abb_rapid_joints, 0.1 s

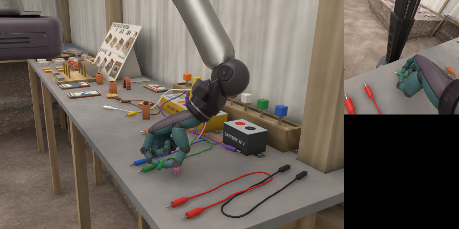R joints 8 84 -43 85 -140 -72 -8, 293 -257 29, -26 -21 -94, -64 77 0, 0, tips 18 35 106, 19 56 107, 6 44 63, -10 41 56, -22 41 51. Torso joints 868. Base. Camera 28 -824 352, 43 85 -31, 89 -45 1
MoveAbsJ [8.0,83.7,-42.6,85.3,-140.1,-72.4,-8.0], vmax, fine, tool0;
g_MoveTo 0.0;
Set_thumb [18.0,35.2,105.8];
Set_index [18.6,56.0,107.3];
Set_middle [6.1,44.4,62.8];
Set_ring [-9.8,41.3,56.2];
Set_little [-21.8,41.3,51.1];
Set_torso [867.9];
Set_base [0.0,0.0,0.0];

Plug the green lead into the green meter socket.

Set_thumb [19.2,43.6,101.6];
Set_index [20.7,48.1,102.6];
Set_middle [6.1,44.9,62.7];
Set_ring [-9.8,43.3,55.3];
Set_little [-21.8,42.3,51.2];
Set_base [-0.1,0.0,0.0];
